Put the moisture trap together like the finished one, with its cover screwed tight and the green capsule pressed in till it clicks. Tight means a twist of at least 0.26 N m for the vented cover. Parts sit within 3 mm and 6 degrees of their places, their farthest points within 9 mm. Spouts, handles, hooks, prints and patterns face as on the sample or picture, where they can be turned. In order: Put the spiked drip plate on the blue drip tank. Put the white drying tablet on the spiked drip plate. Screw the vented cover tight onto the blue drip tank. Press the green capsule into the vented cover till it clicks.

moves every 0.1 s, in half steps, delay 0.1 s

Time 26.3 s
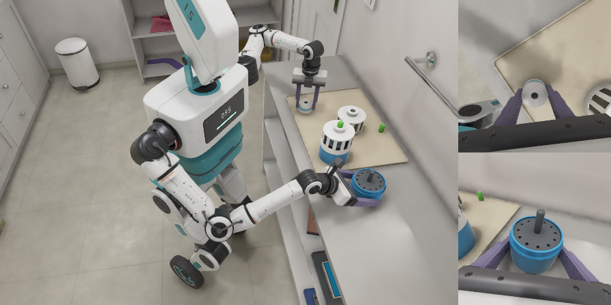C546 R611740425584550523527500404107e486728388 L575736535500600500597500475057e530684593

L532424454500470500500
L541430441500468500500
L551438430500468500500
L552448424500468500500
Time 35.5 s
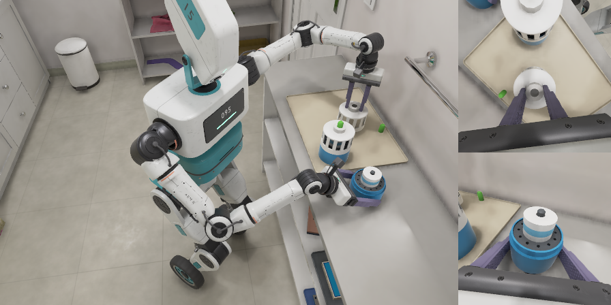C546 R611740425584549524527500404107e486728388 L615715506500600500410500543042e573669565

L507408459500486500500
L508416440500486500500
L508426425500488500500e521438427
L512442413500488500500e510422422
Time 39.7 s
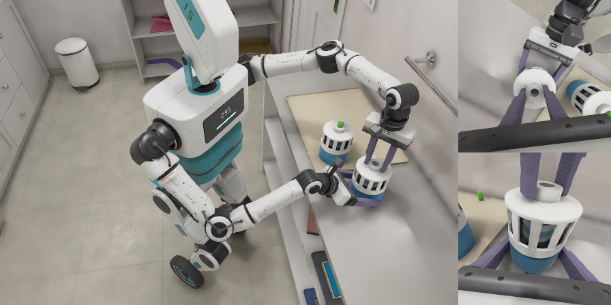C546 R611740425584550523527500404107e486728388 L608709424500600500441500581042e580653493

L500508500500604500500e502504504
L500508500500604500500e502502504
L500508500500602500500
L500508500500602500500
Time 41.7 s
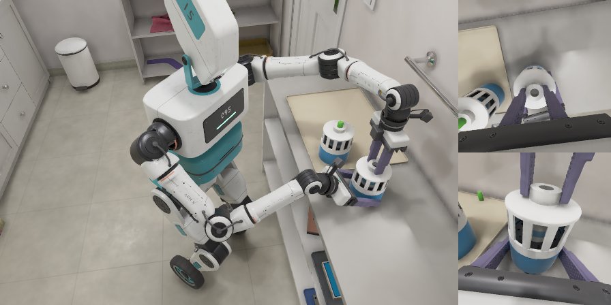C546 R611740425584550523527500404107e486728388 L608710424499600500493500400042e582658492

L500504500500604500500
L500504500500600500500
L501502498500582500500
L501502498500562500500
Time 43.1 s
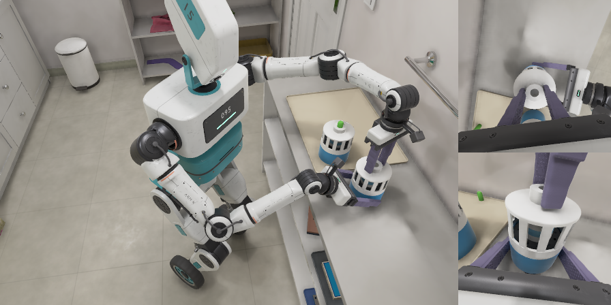C546 R611740425584549523527500404107e486728388 L608710424499600501414500449056e582659492

L500500500500488500500
L500500500500468500500
L500500500500446500500
L502500501500426500500
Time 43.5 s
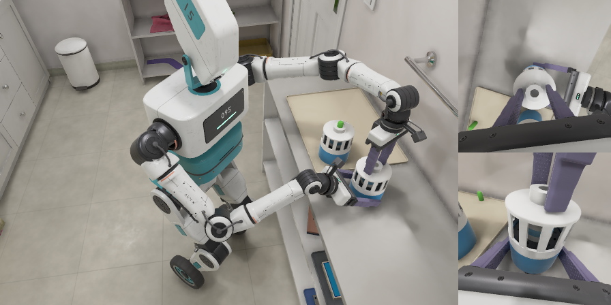C546 R611740425584550523527500404107e486728388 L608710424499600501420500440056e582659492

L502500501500414500500
L500500500500408500500
L500500500500408500500
L500500500500410500500
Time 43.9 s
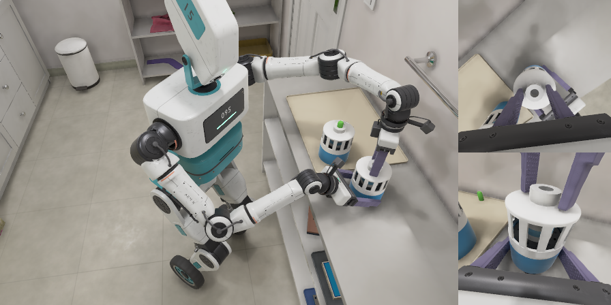C546 R611740425584549523527500404107e486728388 L608710424499600500470500405056e582659492

L500500500500410500500
L500500500500408500500
L500500500500408500500e498490503
L500500500500410500500
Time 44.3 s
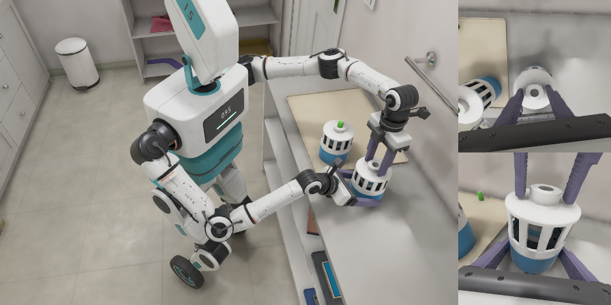C546 R611740425584550523527500404107e486728388 L608710424500600500537500407056e582658493

L503500499500418500500
L501500498500434500500
L500500500500458500500
L500500500500482500500
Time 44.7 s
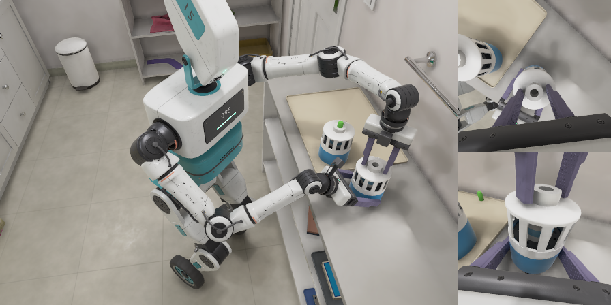C546 R611740425584550523527500404107e486728388 L609710424500600500583500445056e582657493

hold
hold
L500500500500502500479
hold
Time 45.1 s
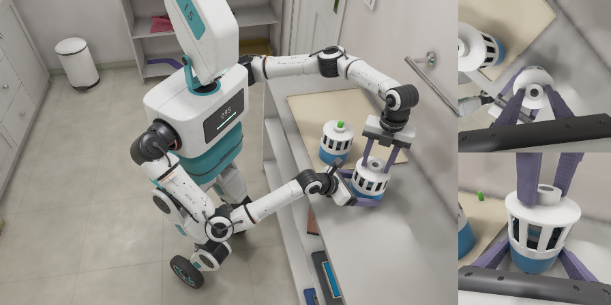C546 R611740425584549523527500404107e486728388 L608710424500600500588500452056e582657493

hold
hold
hold
hold
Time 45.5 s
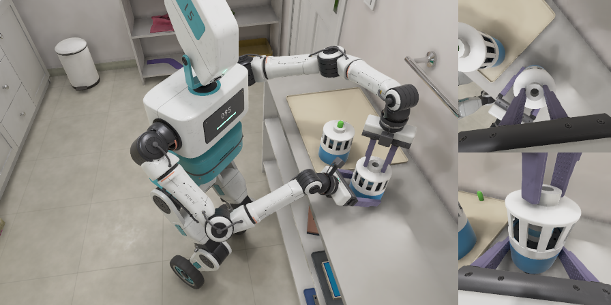C546 R611740425584550523527500404107e486728388 L608710424500600500587500451042e582657493

L502500501500508500500
L502502501500526500500
L502502501500546500500
L502502501500564500500
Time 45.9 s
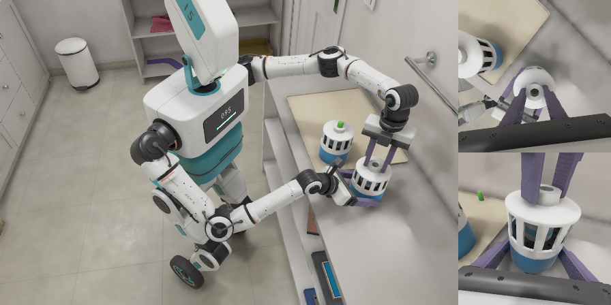C546 R611740425584550523527500404107e486728388 L608710424500600500580500440042e582657493

L502502501500574500500
L502502501500578500500
L501502498500570500500
L500502500500558500500
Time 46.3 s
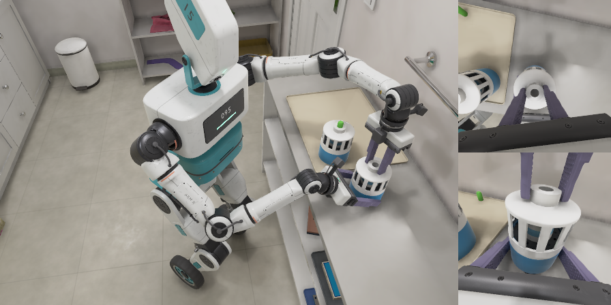C546 R611740425584550522525500403107e486729389 L609710424500600500534500406043e582658493

L498502499500542500500
hold
hold
L500502500500502500500
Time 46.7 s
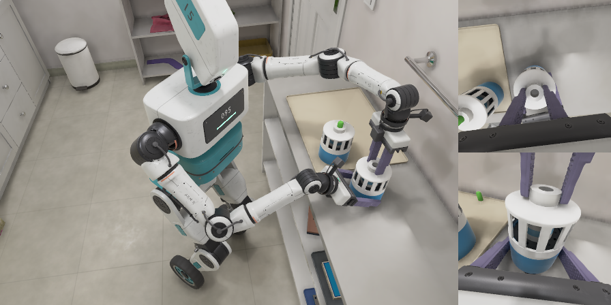C546 R611740425584550523526500403107e486729389 L609710424500600500517500401042e582658493

L500502500500502500504
hold
L500502500500512500500
L500502500500532500500
L500502500500554500500
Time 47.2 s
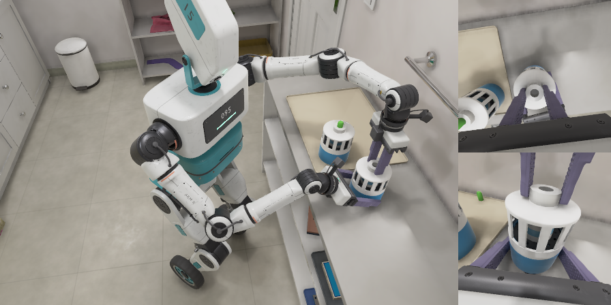C546 R611740425584550523526500403107e486728389 L608710424500600500510500400042e582658493

L500504500500576500500
L500504500500580500500
L500504500500568500490
L500502500500546500500
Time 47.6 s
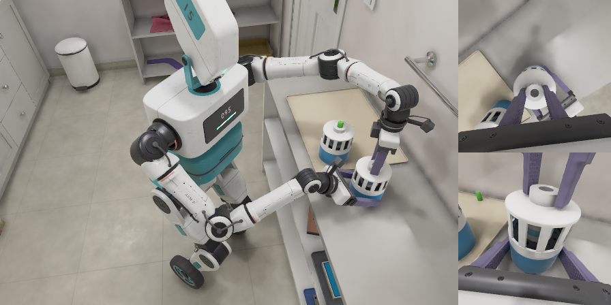C546 R611740425584550522526500403107e486729389 L608710424500600500461500408042e582659493

L500502500500522500500
hold
hold
L502502501500506500504
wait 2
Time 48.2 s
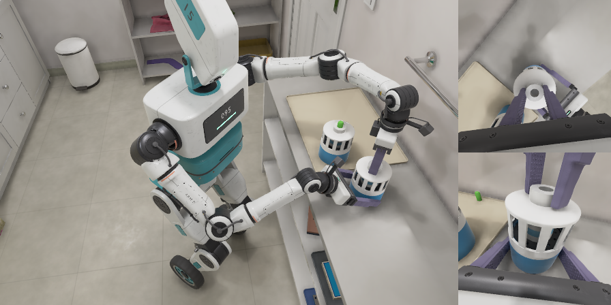C546 R611740425584550521525500403107e486729389 L608710424500600500450500413042e582659492

L500502500500504500530
hold
hold
hold
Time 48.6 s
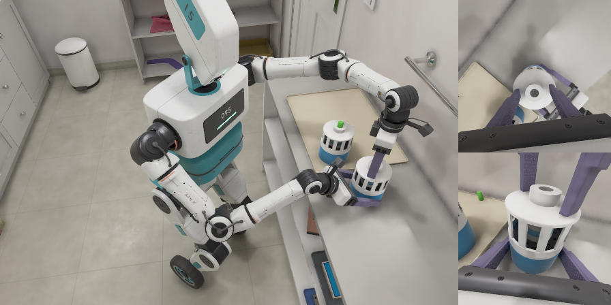C546 R611740425583550523527500404107e486728388 L608711424500600500449500414072e582659493

L502492501
L503478502499498497500
L506464509500494493500
L513452524500490490500
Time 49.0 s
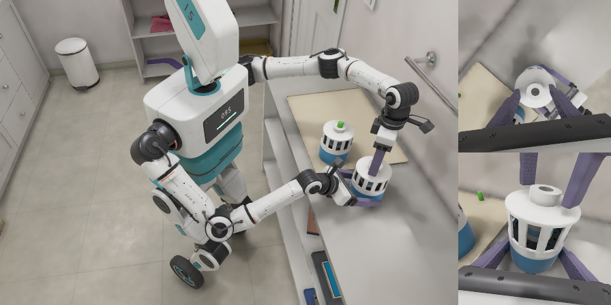C546 R611740425583550523527500404107e486728388 L609707425501600500450501414072e582658493

L525456544498488489472
L535478568497488491500e515486573
L543504586497488491500
L546522592498490489500
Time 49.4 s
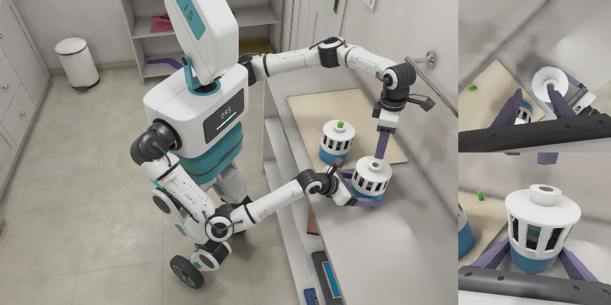C546 R611740425584550523527500404107e486728388 L615701436509600499458503409051e584654503

L547534593498490489500
L546538592497488491500
L546540592495488489500
L547540591495488489500
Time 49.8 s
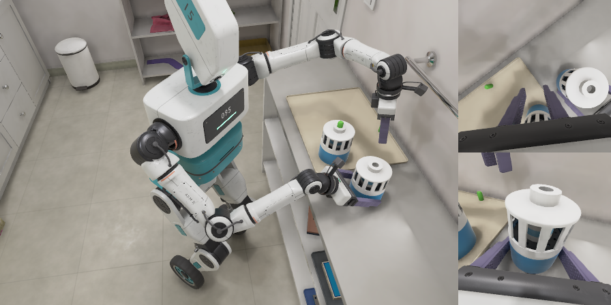C546 R611740425584550523527500404107e486728388 L625708457518598497466504406044e586659524

L546538592497488491500
L546538592498490489500
L547538591496490488500
L547538591495488489500
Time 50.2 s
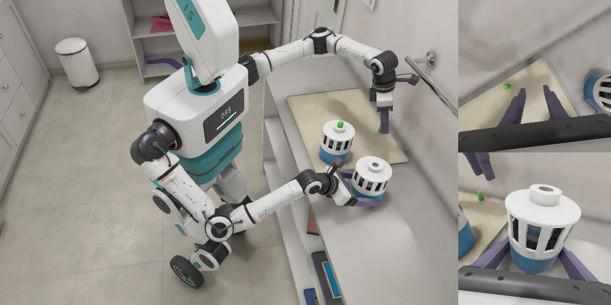C546 R611740425584550523527500404107e486728388 L635716477527596496474503404044e584665543

L543540588495488489500
L541542582495490489500
L532538563496490492500
L520532538497492493500
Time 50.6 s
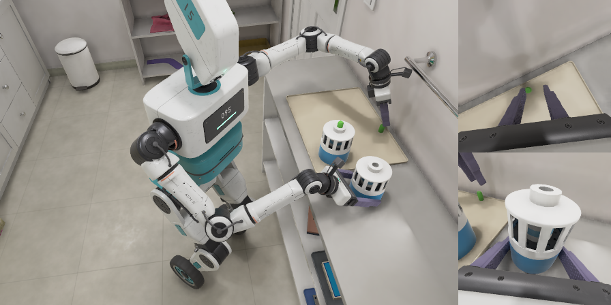C546 R611740425584550523527500404107e486728388 L644725496534594495482501402044e578672558

L510520517499496494500
L504508505499498497500
hold
L500500500
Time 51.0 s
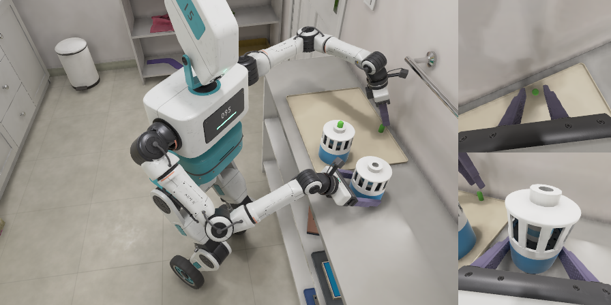C546 R611740425584550523527500404107e486728388 L646729499537593495485500401044e575674562

hold
L500504500
L500512500
L500522500
L500534500e500500500
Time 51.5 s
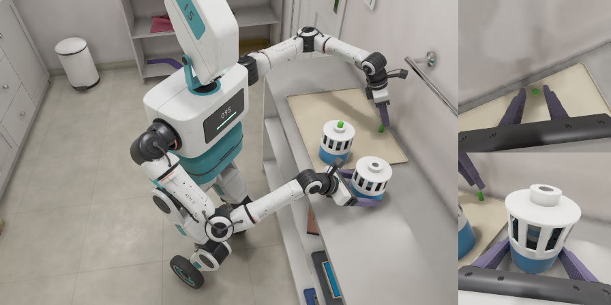C546 R611740425584550523527500404107e486728388 L646730499537593495485500401044e575674562

L500536500499500502500e500500500
L500524500
L500514500500500500466
L501508498
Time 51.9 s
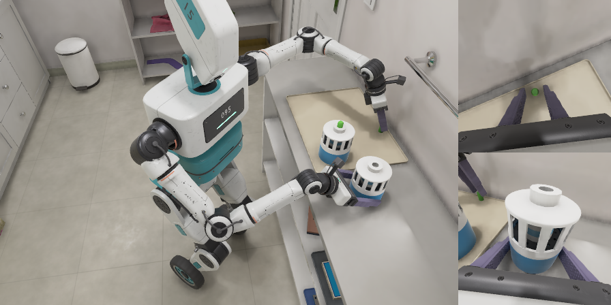C546 R611740425583550523527500404107e486728388 L646736499537593494485500401044e575674562

hold
hold
L500500500
hold
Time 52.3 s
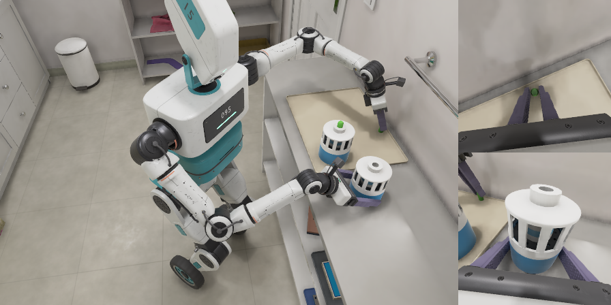C546 R611740425584550523527500404107e486728388 L646737499537593495485500401019e575675562

hold
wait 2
L491490499
L482476495
L467454484
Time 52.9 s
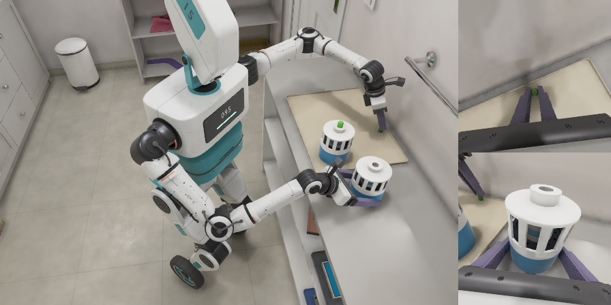C546 R611740425584550523527500404107e486728388 L645736499537593495485500401018e575674563

L454440471
L449434450
L451440434
L455448420e527470451
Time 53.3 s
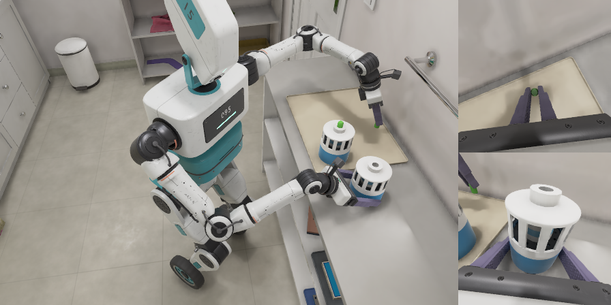C546 R611740425584550523527500404107e486728388 L635723490538593494485500401018e577671559

L459454411
L463458406
L466462406
L467464404
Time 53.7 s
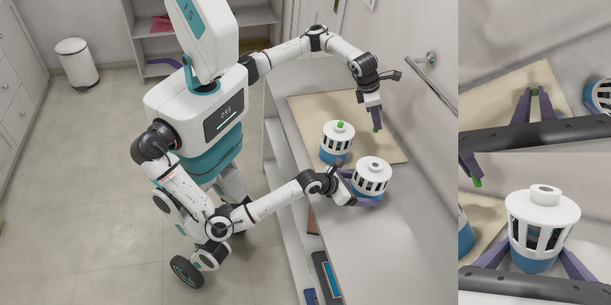C546 R611740425584550523527500404107e486728388 L627714474537593495485500401018e582666548

L467464404
L466464406e509464414
L466462406
L467462404
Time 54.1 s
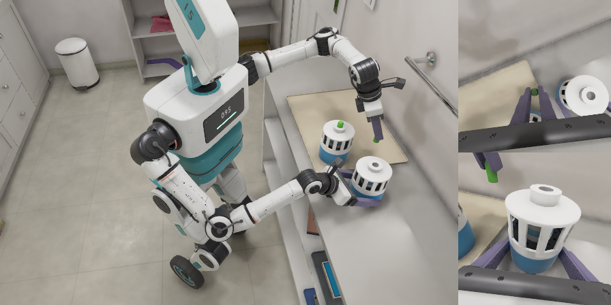C546 R611740425584550523527500404107e486728388 L620706453537593495485501401018e586659529

L467466404
L468472410
L471480422498500499500
L482496446
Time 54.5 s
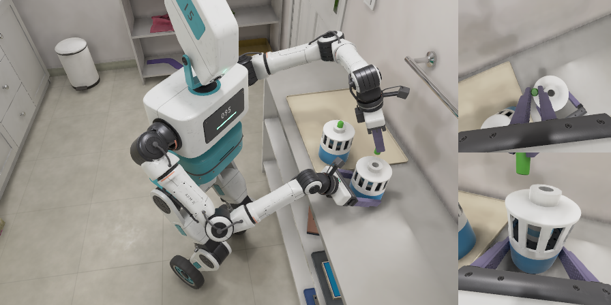C546 R611740425584550523527500404107e486728388 L612698432537593495485501401018e584653509

L490508469
L496508488
hold
hold
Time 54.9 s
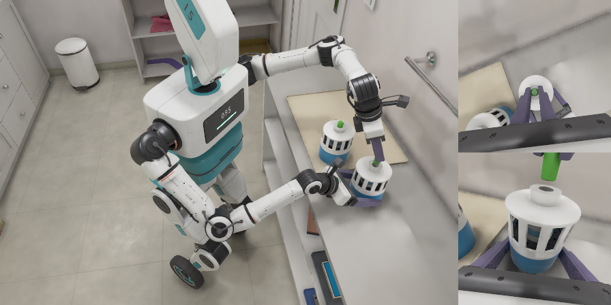C546 R611740425584550523527500404107e486728388 L609698424537593495486500401018e583652501

hold
L502510501
L502518501
L502524501
